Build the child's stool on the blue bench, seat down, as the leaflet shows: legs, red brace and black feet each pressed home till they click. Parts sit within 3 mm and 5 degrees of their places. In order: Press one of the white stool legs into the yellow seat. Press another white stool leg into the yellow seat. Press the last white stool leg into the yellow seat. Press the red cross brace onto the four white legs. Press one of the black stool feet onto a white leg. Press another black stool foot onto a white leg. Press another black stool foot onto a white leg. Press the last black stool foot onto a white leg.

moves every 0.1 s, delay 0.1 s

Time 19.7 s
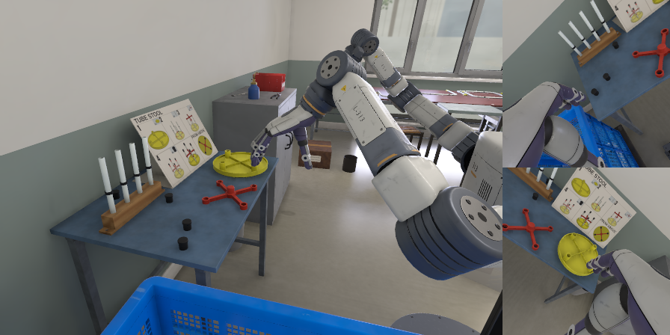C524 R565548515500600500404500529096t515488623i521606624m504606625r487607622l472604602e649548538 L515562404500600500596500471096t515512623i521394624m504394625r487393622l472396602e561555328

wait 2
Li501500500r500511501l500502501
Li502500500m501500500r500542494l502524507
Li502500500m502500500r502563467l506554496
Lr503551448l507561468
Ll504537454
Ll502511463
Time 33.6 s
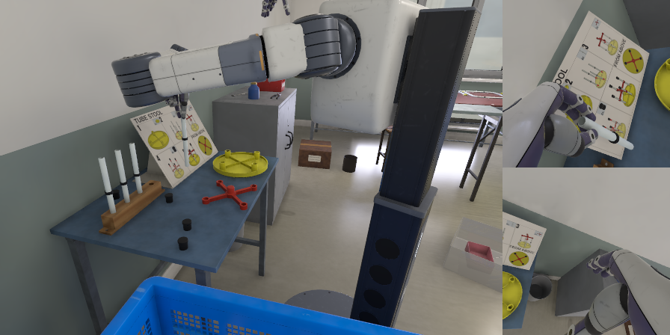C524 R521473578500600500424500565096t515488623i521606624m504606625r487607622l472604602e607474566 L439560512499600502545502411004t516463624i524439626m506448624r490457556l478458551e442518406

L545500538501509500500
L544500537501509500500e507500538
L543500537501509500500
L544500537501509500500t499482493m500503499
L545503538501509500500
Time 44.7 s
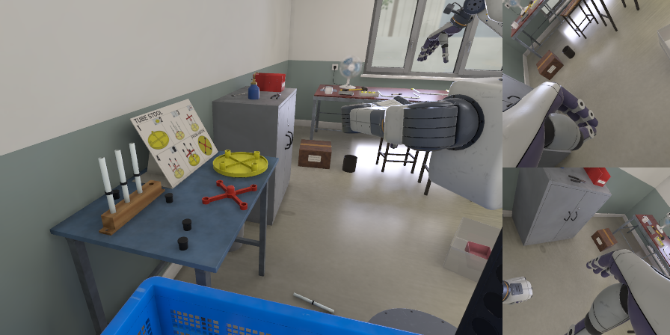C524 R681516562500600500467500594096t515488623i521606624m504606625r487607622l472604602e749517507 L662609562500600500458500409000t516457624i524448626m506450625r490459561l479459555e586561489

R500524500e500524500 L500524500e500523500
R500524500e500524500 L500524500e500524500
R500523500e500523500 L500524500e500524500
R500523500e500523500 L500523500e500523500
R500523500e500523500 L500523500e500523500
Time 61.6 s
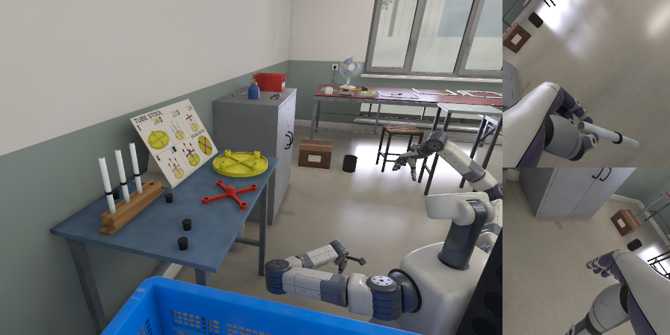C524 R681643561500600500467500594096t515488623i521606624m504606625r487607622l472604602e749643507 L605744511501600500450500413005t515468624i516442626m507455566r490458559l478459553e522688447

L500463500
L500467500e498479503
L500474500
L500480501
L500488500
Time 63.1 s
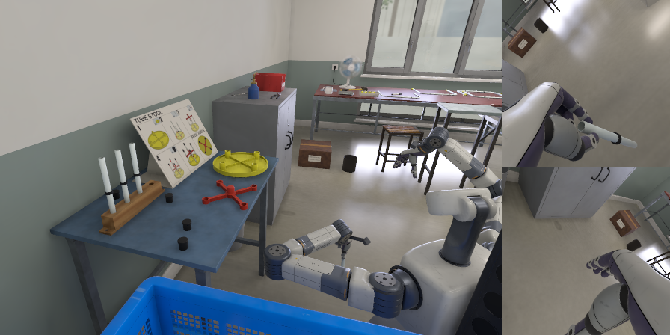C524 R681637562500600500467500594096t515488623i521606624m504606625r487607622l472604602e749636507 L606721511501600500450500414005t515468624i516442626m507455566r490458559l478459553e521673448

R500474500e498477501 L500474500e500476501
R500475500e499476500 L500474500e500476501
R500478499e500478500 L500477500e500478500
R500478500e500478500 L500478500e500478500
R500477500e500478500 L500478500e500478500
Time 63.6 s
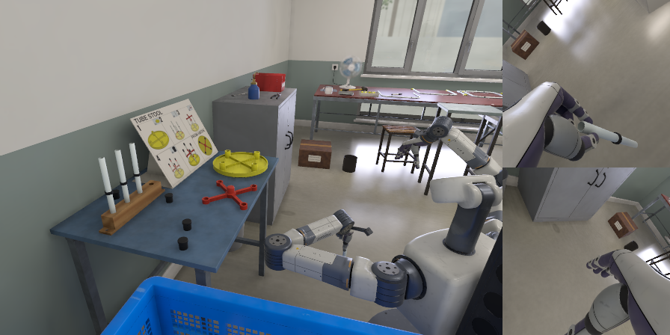C524 R681625561500600500467500594096t515488623i521606624m504606625r487607622l472604602e748625508 L605709511500600500450500414005t515468624i516442626m507455566r490458559l478459553e521662448

R500479500e500478500 L500479500e500478500
R500479500e500479500 L500479500e500478500
R500480500e500479500 L500479500e500479500
R500479500e500479500 L500479500e500479500
R500479500e501479500 L500479500e500479500
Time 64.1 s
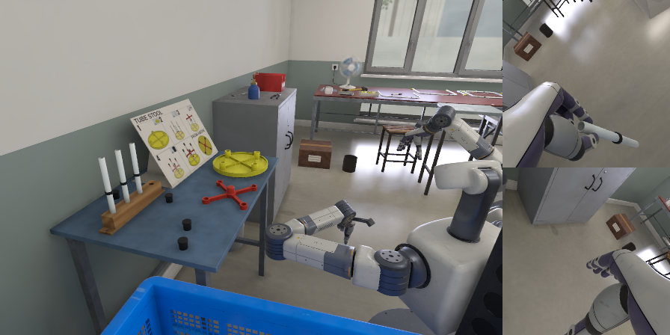C524 R681614562500600500467500594096t515488623i521606624m504606625r487607622l472604602e748614508 L605698512501600500450500414005t515468624i516442626m507455566r490458559l478459553e521651448

R500478500e500478500 L500478500e500478500
R500478500e500478500 L500477500e500478500
R500478499e500478500 L500478500e500478500
R500477500e500478500 L500477500e500478500
R500477500e500477500 L500477500e500477500
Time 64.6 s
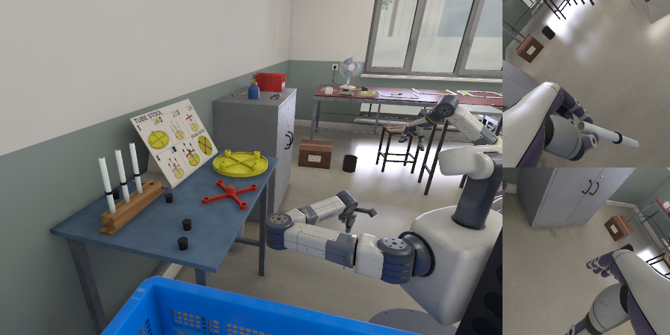C524 R681604561500600500467500594096t515488623i521606624m504606625r487607622l472604602e748604508 L605687512501600500450500414005t515468624i516442626m507455566r490458559l478459553e521640448

R500478500e500478500 L500478500e500478500
R500479500e500478500 L500478500e500478500
R500479500e500479500 L500478500e500478500
R500479500e500479500 L500478500e500478500
R500479500e500479500 L500479500e500479500
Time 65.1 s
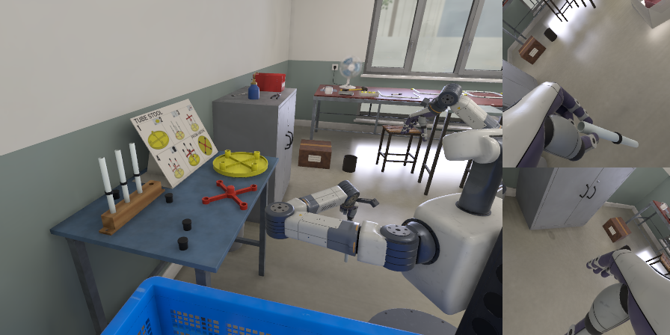C524 R681593562500600500467500594096t515488623i521606624m504606625r487607622l472604602e748593508 L605676512501600500450500414005t515468624i516442626m507455566r490458559l478459553e521629448

R500479500e500479500 L500480500e500480500
R500480500e500479500 L500480500e500480500
R500478500e500479500 L500479500e500479500
R500479500e500479500 L500479500e500479500
R500479500e500479500 L500478500e500478500
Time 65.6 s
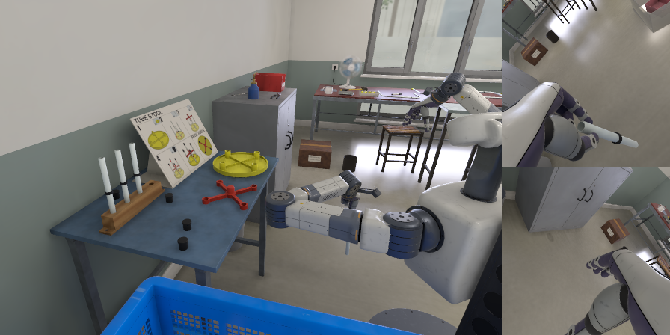C524 R681582562500600500467500594096t515488623i521606624m504606625r487607622l472604602e748582508 L605666512501600500450500414005t515468624i516442626m507455566r490458559l478459553e521619448

R500479500e500479500 L500478500e500478500
R500479500e500479500 L500479500e500479500
R500480500e500479500 L500480499e500480500
R500479500e500479500 L500479500e500479500
R500479500e500479500 L500479500e500479501
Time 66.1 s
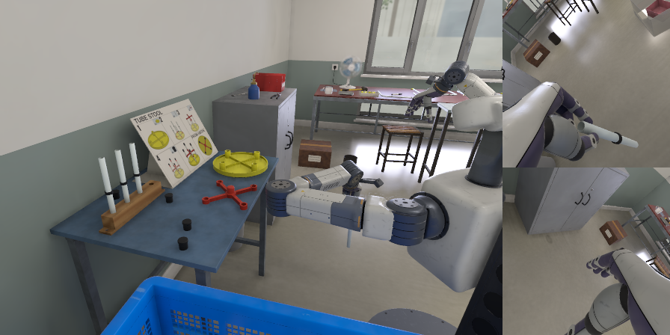C524 R681572562500600500467500594096t515488623i521606624m504606625r487607622l472604602e748572508 L605656511501600500450500414005t515468624i516442626m507455566r490458559l478459553e521608448

R500480499e500480500 L500480500e500480501
R500481500e501481500 L500481500e500481500
R500481500e501480500 L500481500e500480500
R500482500e502480500 L500481500e500480500
R500485500e502482500 L500484500e500481500
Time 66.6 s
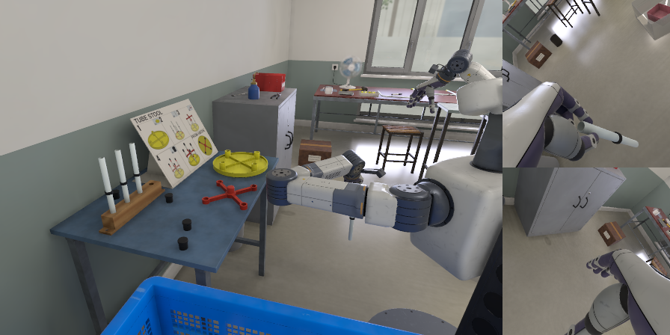C524 R681562562500600500467500594096t515488623i521606624m504606625r487607622l472604602e748562508 L605646511501600500450500414005t515468624i516442626m507455566r490458559l478459553e521598448

R500489500e502487500 L500488500e500486500
R500493500e501491499 L500493500
Re500497500
hold
hold
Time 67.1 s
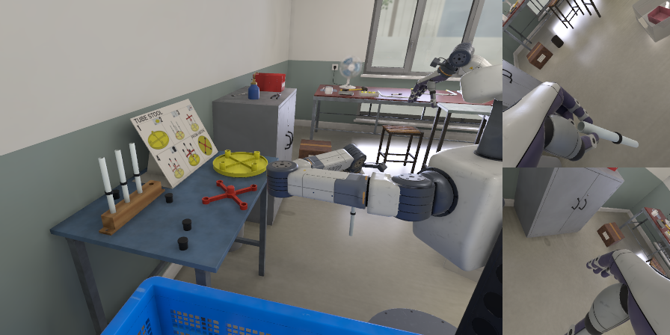C524 R681558561500600500467500594096t515488623i521606624m504606625r487607622l472604602e749558508 L605642511501600500450500414005t515468624i516442626m507455566r490458559l478459553e521595448

hold
hold
R500497500 L500497500
R500494500e500494500 L500494500e500494501
R500489500e500489500 L500489500e500489501
R500485500e501484500 L500485500e500485500
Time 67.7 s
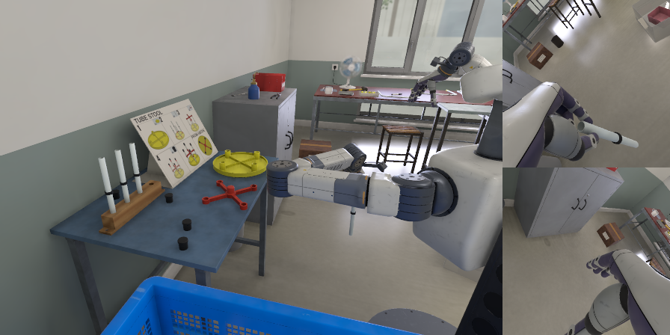C524 R681557562500600500467500594096t515488623i521606624m504606625r487607622l472604602e749556508 L605640512501600500450500414005t515468624i516442626m507455566r490458559l478459553e521593448

R500482500e501482500 L500482500e500482500
R500479500e501478500 L500479500e500478500
R500475500e500476500 L500475500e500475501
R500471500e499473500 L500471500e500473501
R500470499e498473500 L500470500e500473501
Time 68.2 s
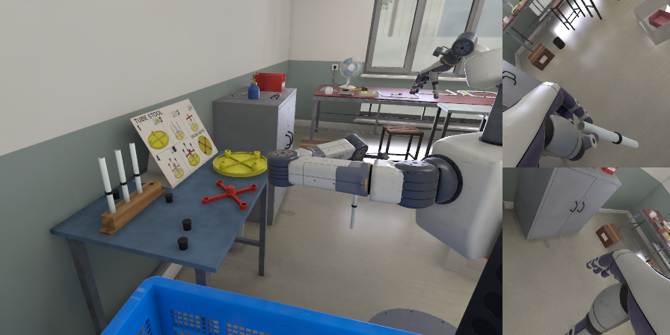C524 R681546562500600500467500594096t515488623i521606624m504606625r487607622l472604602e749545508 L605630512501600500450500413005t515468624i516442626m507455566r490458559l478459553e521582448

R500473500e499475500 L500473500e500475501
R500475500e499476500 L500475500e500476501
R500478500e500478500 L500478500e500478500
R500478500e500478500 L500477500e500477500
R500479500e500479500 L500478499e500478500
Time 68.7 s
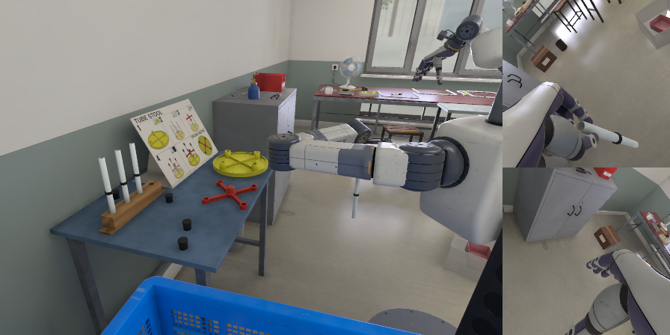C524 R681533561500600500467500594096t515488623i521606624m504606625r487607622l472604602e748533508 L605617512500600500450500414005t515468624i516442626m507455566r490458559l478459553e521570448

R500479500e500479500 L500479500e500479500
R500479500e500479500 L500479500e500479500
R500479500e500479500 L500479500e500479500
R500479500e500479500 L500479500e500479500
R500479500e500479500 L500479500e500479500
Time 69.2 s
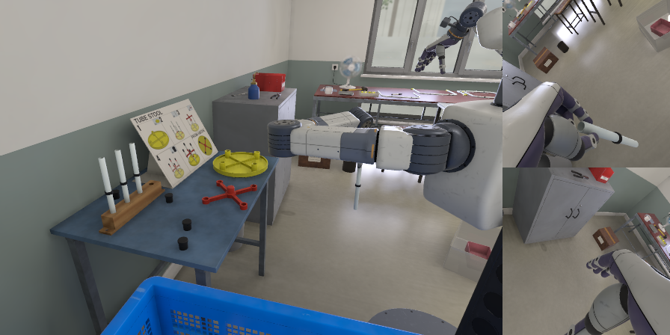C524 R681523562500600500467500594096t515488623i521606624m504606625r487607622l472604602e748523508 L605607511501600500450500414005t515468624i516442626m507455566r490458559l478459553e521559448

R500479500e500479500 L500478500e500479500
R500479500e500479500 L500478500e500479500
R500478500e500479500 L500479500e500479500
R500478500e500478500 L500479500t500494499i501508498e500479500
R500478500e500478500 L500479500e500478500
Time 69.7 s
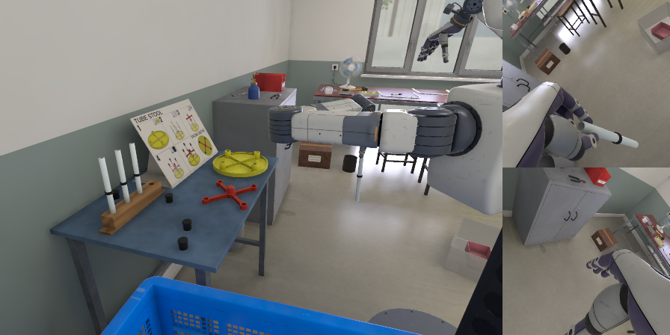C524 R681512562500600500467500594096t515488623i521606624m504606625r487607622l472604602e748512508 L605596512501600500450500414005t515468624i516442626m507455566r490458559l478459553e521549448

R500479500e501479500 L500478500e500478500
R500478500e500478500 L500477500e500477501
R500480500e501479500 L500479500e500479500
R500477499e500478500 L500477500e500478500
R500478500e500478500 L500478500e500478500
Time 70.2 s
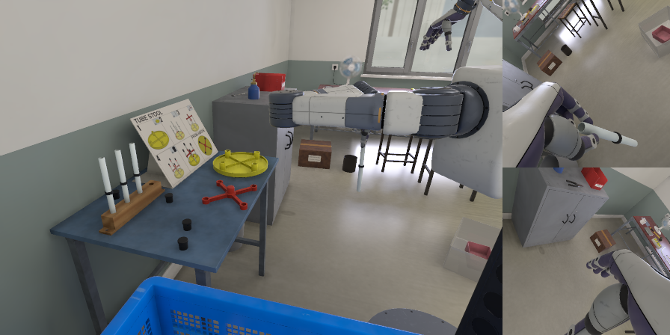C524 R681502562500600500467500594096t515488623i521606624m504606625r487607622l472604602e748502508 L605586511501600500450500414005t515469625i516443626m507455566r490458559l478459553e521538448

R500477500e500477500 L500476500e500477501
R500479500e500478500 L500478499e500478500
R500478500e500478500 L500478500e500478500
R500479500e500479500 L500479500e500478500
R500479500e500479500 L500479500e500479501
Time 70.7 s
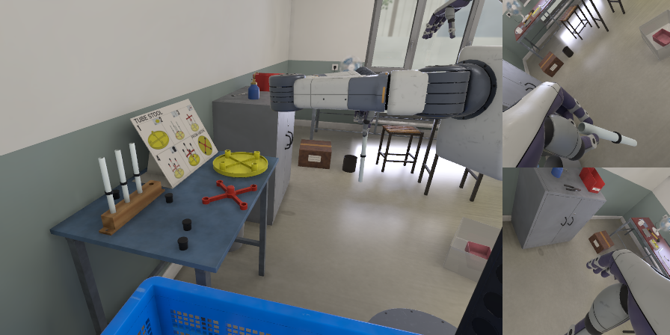C524 R681491562500600500467500594096t515488623i521606624m504606625r487607622l472604602e748491508 L605574512501600500450500414005t515469625i516443626m507455566r490458559l478459553e521527448

R500480500e500480500 L500480500e500480501
R500480500e500480500 L500480500e500480501
R500480500e500480500 L500480500e500480500
R500480500e500480500 L500480500e500480500
R500480500e500480500 L500480500e500480500
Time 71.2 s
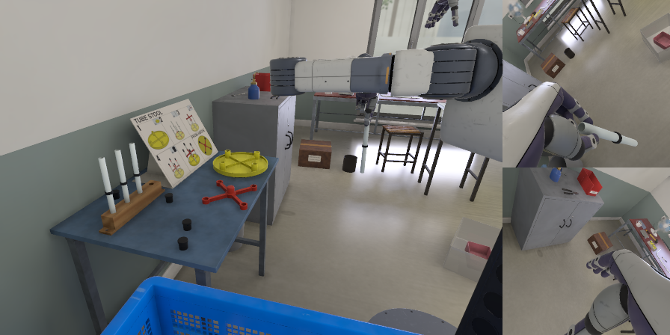C524 R681481562500600500467500594096t515488623i521606624m504606625r487607622l472604602e748481508 L605564512501600500450500414005t515469625i516443626m507455566r490458559l478459553e521517448

R500482500e501481500 L500482500e500481500
R500486500e503483500 L500486500e501483500
R500491500e503488500 L500491500e500488500
R500495500 L500495500
hold
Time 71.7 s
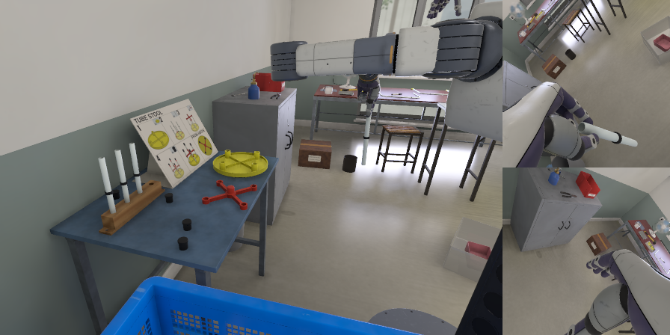C524 R681474561500600500467500594096t515488623i521606624m504606625r487607622l472604602e749474508 L605557512500600500450500414005t515469625i516443626m507455566r490458559l478459553e521510448

Lt501492498
hold
hold
hold
B503504505
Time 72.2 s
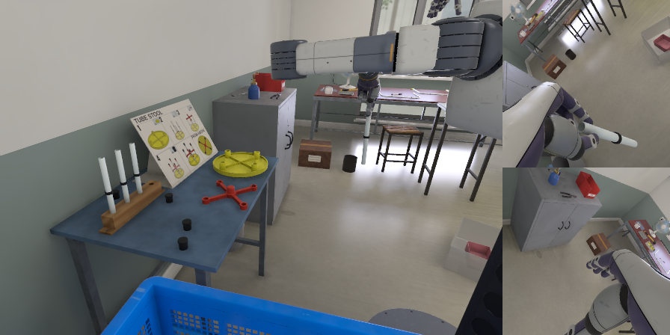C524 R681473562500600500467500594096t515488623i521606624m504606625r487607622l472604602e749474508 L605557512501600500450500414005t515469625i516443626m507455566r490458559l478459553e521510448

B509512514
B516521525
L495501501 B522529534
B528535542
B534540549
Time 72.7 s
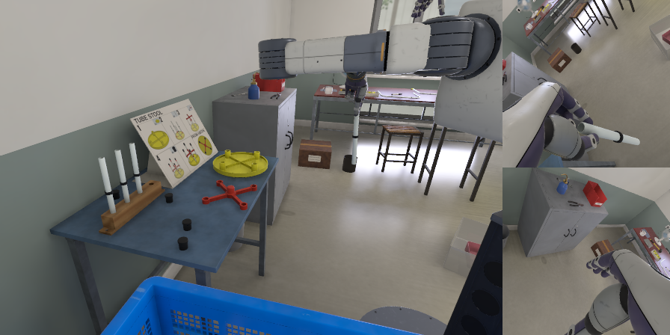C524 R657473567500600500459500591096t515488623i521606624m504606625r487607622l472604602e724474521 L586557511500600500457500410005t515469625i516443626m507455566r490458559l478459553e504510439

B539544555
B544546559
B548545561
B551544562
B552541561
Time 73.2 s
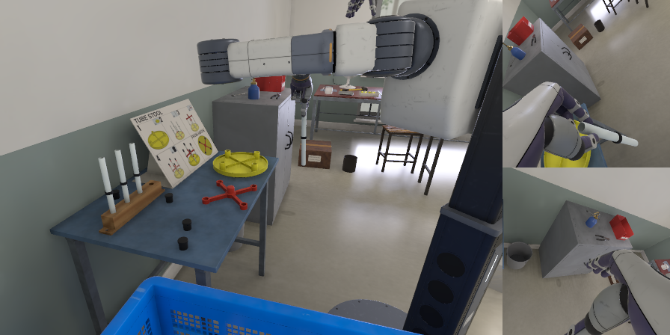C524 R591473576500600500441500581096t515488623i521606624m504606625r487607622l472604602e665474547 L534557506501600500477500403005t515469625i516443626m507455566r490458559l478459553e468510418

B552537559
B548531553
B544526548
B537520540
B529514531
